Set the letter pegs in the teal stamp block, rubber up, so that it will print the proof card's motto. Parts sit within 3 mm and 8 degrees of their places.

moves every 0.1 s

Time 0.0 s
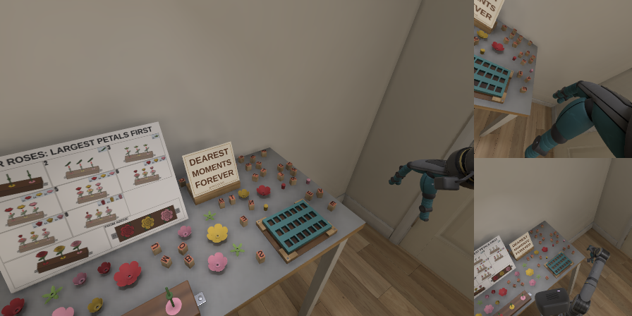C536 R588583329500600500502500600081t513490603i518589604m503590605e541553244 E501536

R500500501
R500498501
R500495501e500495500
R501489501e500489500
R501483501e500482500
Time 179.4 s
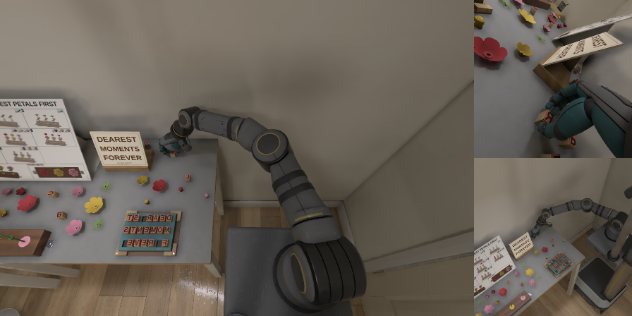C558 R436678370501600500400501506021t513523604i520557605m506555605e521610324 E501557

Ri500496500m500496500
R501498500t500499500i500496500m499500500
R501491500t499500500i500499500
R501481498500501500500t500506499m500498499
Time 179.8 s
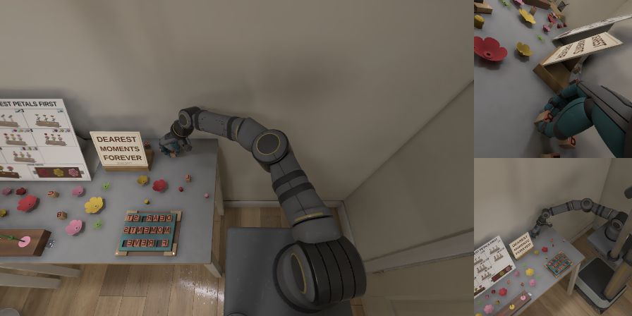C558 R436677370501600500400501506019t513522605i520554605m505554605e521610324 E501557

R501470489502507500500t501512497i499497499m500495498
R501463476504514499500t502515496i499495499m500493498e519446498
R501457463506522498500t501513496i499494498
R499455455506527498500i499493498m500492497
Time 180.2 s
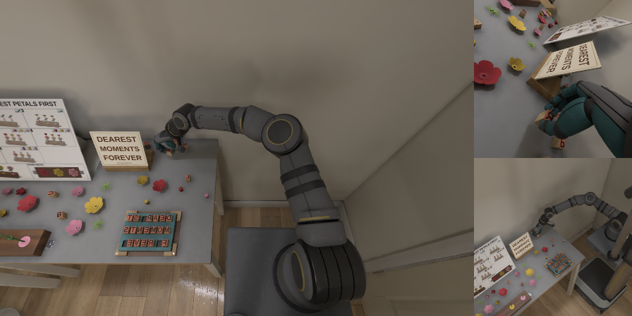C558 R435665363502600504402501521016t513526604i520554605m505553605e526593323 E501557

R495458449506530498500
R489464445504533499500
R484475441503534499500
R480486438502534500500e458470437
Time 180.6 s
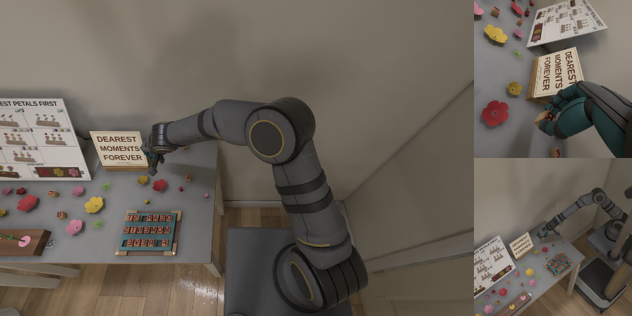C558 R432653345507599509417501556015t513525604i520554605m506553605e513564301 E501557

R478497436502533500500e463489452
R477505435503532500500e464502464
R477511434503532500500
R477514434503531501500
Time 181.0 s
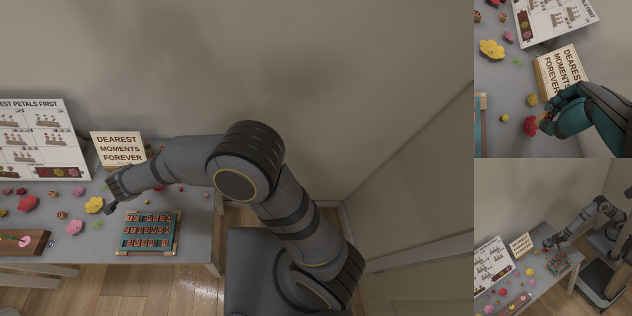C558 R424654322510599508446498584015t513525604i520554605m506553605e500562286 E501557

R478517435504530501500
R478519436505529501500
R479520438506528501500
R481519444506525500500
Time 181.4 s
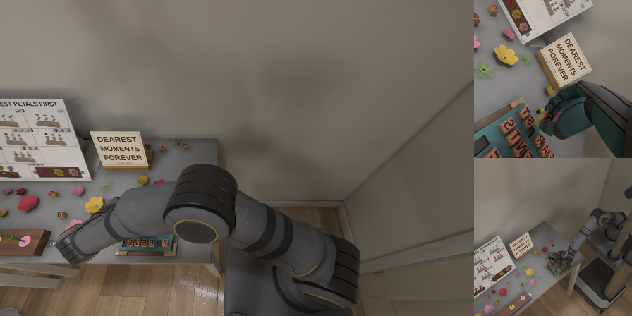C558 R416660299511599510480493598015t513525604i520554605m506553605e486574275 E501557

R486517455507519499500
R491514467506514499500
R496508481
R498503492502503500500
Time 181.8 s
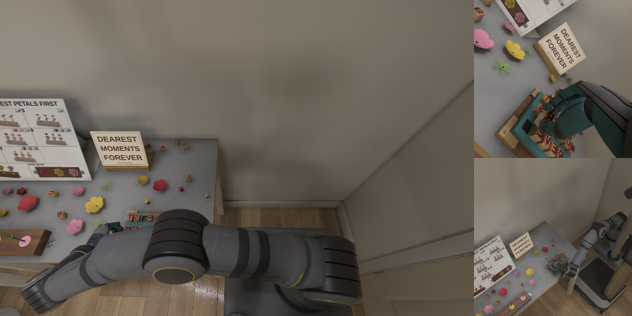C558 R412665286515598514500486599015t513525604i520554605m506553605e477587266 E501557

hold
hold
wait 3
R502500502
hold
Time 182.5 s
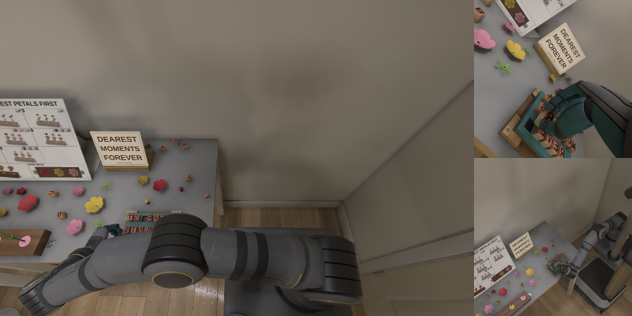C558 R411666285515598515500485599015t513525604i520554605m506553605e477588265 E501557

hold
hold
R501505501500497499500
R501511500501494498500
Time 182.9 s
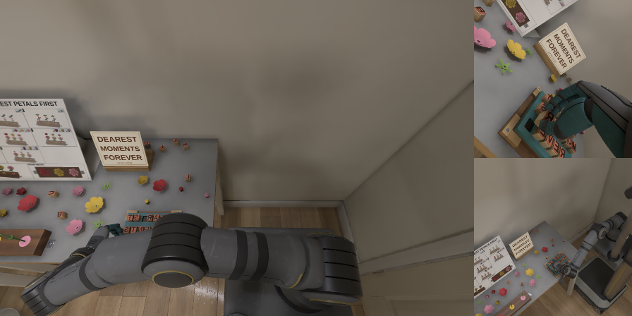C558 R412667286515598515498485599015t513525604i520554605m506553605e477588265 E501557

R501514500
R502512500
R501508501t502513496i500494498
R501505501
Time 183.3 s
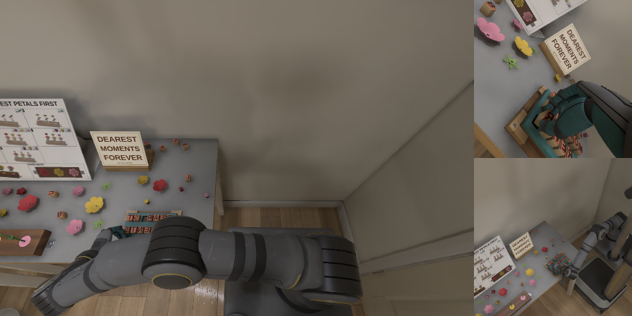C558 R412671285516597517494484599015t513525604i520553605m506553605e476590265 E501557

R500502500
R499501499499499501500
R500500500497500503500
R501500501494500506500
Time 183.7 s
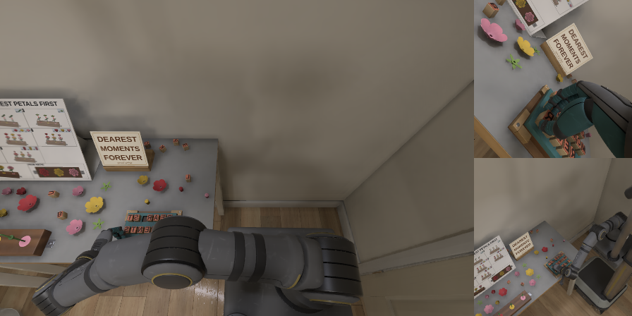C558 R411672285514598515494486599015t514525604i521553605m506553605e476590265 E501557

R503501503491500509500
R504502504490500510500
R505504504491500509500
R504504503493500507500
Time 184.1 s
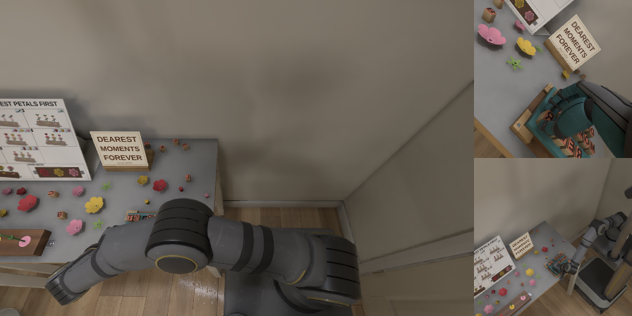C558 R412673286503600504495496600015t514525604i521553605m506553605e479584269 E501557

R503503502
hold
hold
hold
R501500501t501506499i499497500m499496499
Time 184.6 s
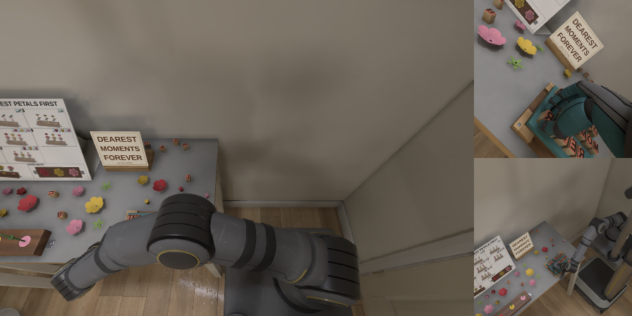C558 R412673286500600502495498600015t514525604i521553605m506552605e480582271 E501557

Rt499500500i500499500m500500501
Rt500499500i500501500m500501500
R501499501t500499500i500502500m500502500
Rt500499500i500503500m500503500
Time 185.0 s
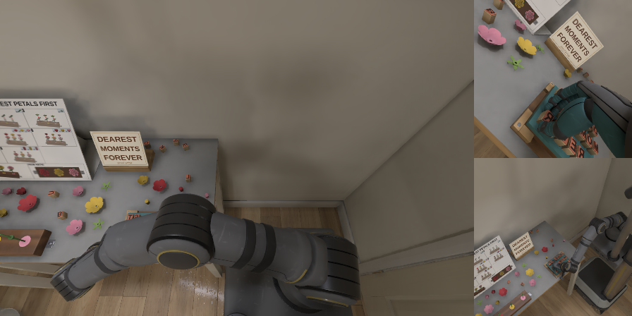C558 R412673286501600502495498600019t514523605i521555605m506553605e480582271 E501557

R501497501t500498500i500503500m500504500
R501490501t500497500m500505500
R501484504500499500500t500499500i500500499
R504480515499491499500t500497500i500503500m500506500
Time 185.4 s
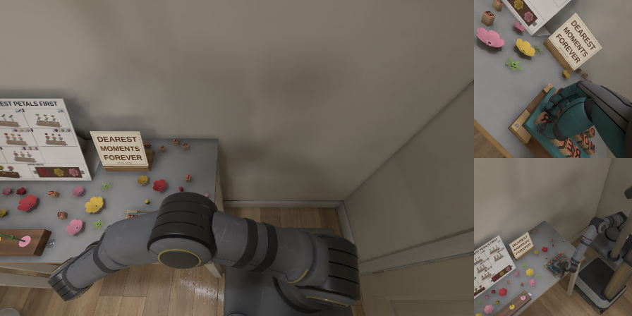C558 R412671286501600502495498600024t514521605i521557605m506558605e481580271 E501557

R509481530498483497500m500504500e519476522
R514482545498473496500m500502500
R518485554498468495500t499498500i499502500
R521490558500464495500
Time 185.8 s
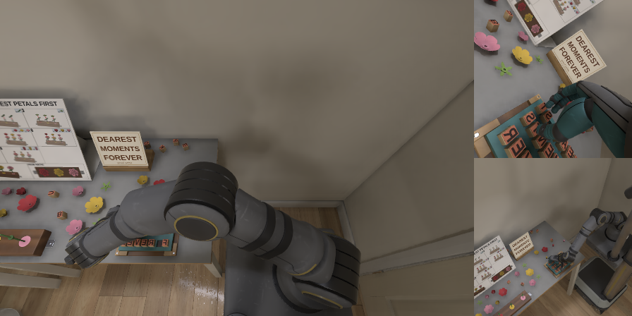C558 R416665299505600501467501594030t513518605i520560605m506561605e489571279 E501557

R522495559501464495500
R523498559502463495500
R523498559502463494500
R523498559503463494500
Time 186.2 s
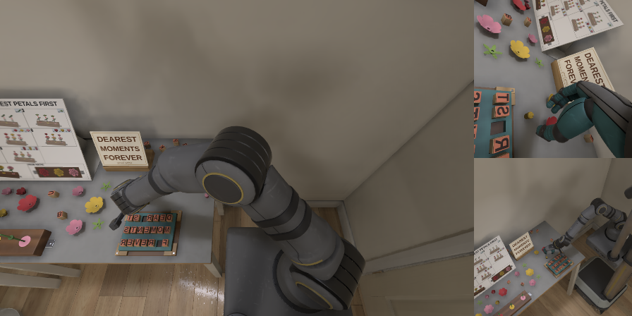C558 R424663320510599506429503570031t513518605i520561605m506561605e499565289 E501557

R523500558503463494500
R523502558504463495500
R523503558505463497500
R523505558506462498500
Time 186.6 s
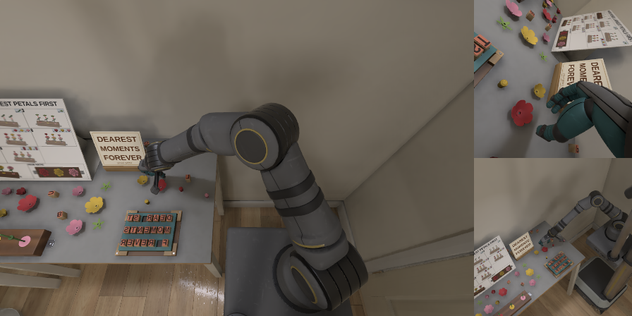C558 R432664341512598516405506532031t513518605i520561605m506561605e512570306 E501557

R523506558506462500500
R524508559506462501500
R525510559507463503500
R526514556507466505500
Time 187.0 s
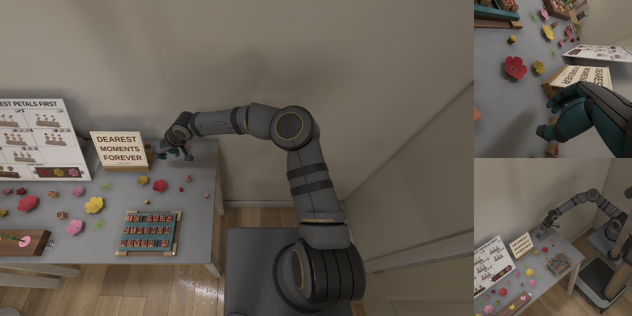C558 R440667362502596527401506487031t513518605i520561605m506561605e531592324 E501557

R525517551506470506500
R521517541504477506500
R515515529503483505500
R509509516
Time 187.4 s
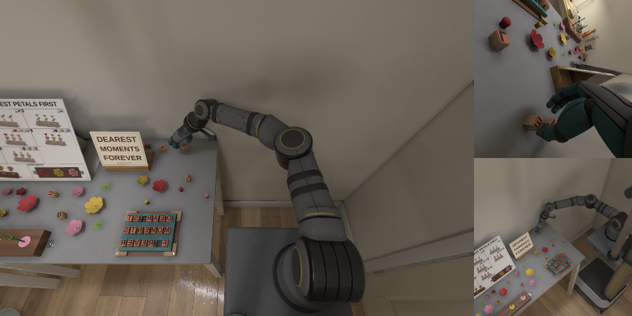C558 R447672378486594530410500457031t513518605i520561605m506561605e533612326 E501557

hold
hold
hold
hold
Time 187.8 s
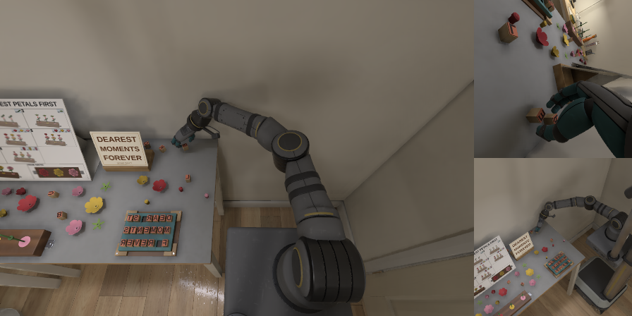C558 R448674379484594530411500455031t513518605i520561605m506561605e532613326 E501557

hold
R500499499
R500499498
hold
hold
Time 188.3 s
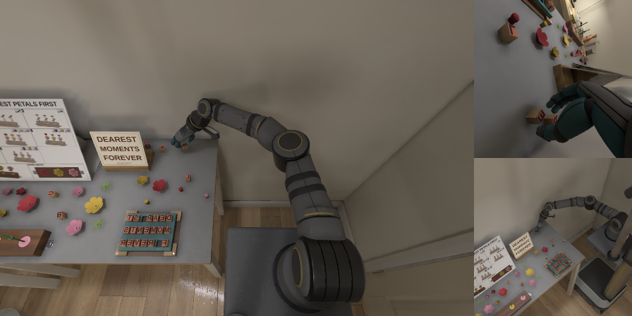C558 R447674379485594530411500454031t513518605i520561605m506561605e532613326 E501557

hold
R499506500
R498512499t500504500i500498500m500498500
R498514499t500506500i500496500m500495500
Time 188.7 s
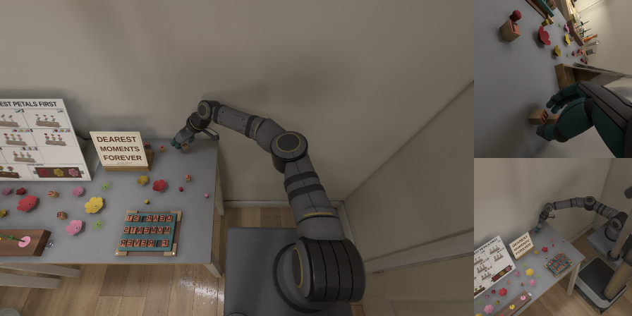C558 R447676379485594530411500455028t513519605i520560605m506560605e532614326 E501557

R500511499t500506500i500496500
Rt500505500i500496500m500495500
Rt500505500i500496500m500495500
Rt500505500i500496500m500495500
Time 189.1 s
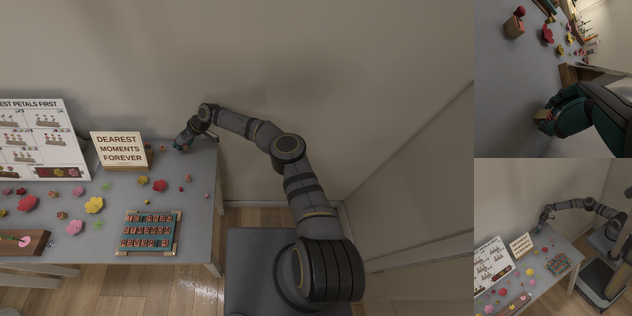C558 R447678379484594530411500455018t513525605i520555605m506555605e531616326 E501557

R501498500t500500499i500495500m499500500
R501491500t500504498i500499499m500498499
R500482499500501500500t501510497i500498499m500496498
R496474491499510499500t501516495i499496498m500494497e513479502
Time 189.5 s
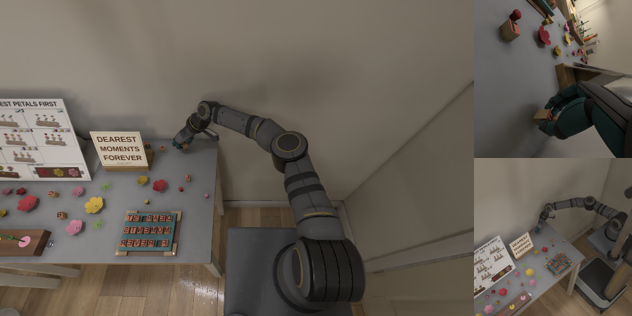C558 R447675378485594531410500455016t513526604i520555605m506554605e532614326 E501557

R491471481499520498500t501515496i499494499m499493498
R486470468498531498500
R482471458498536499500t501513496i499494498m499493497
R479478450497539500500
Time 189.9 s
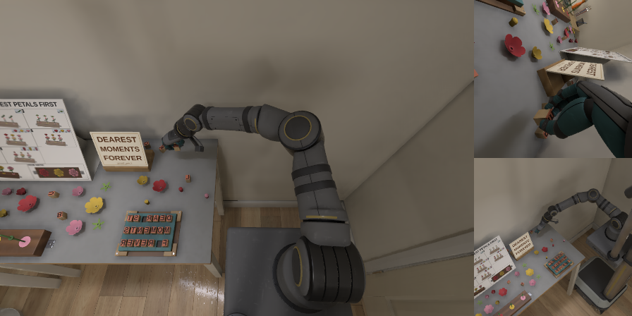C558 R441665367499595532400502491015t513527604i520555605m505554605e534596325 E501557

R479485448497538500500m500493497
R480489450498537501500
R482488455498536502500e427448420
R483489457499537503500e439469422
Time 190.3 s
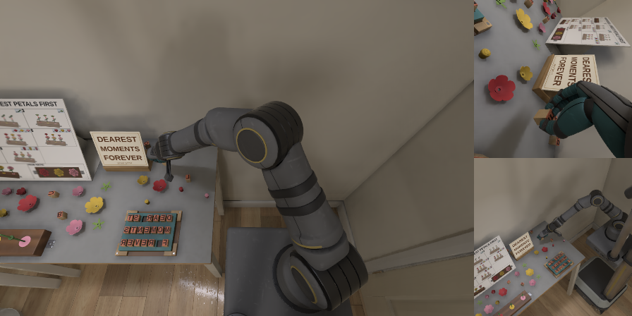C558 R435661349511596527406502535015t513527604i519555605m505554605e511568303 E501557

R482491455500540503500
R482495451501542503500
R483500448501544503500
R485503447501544504500
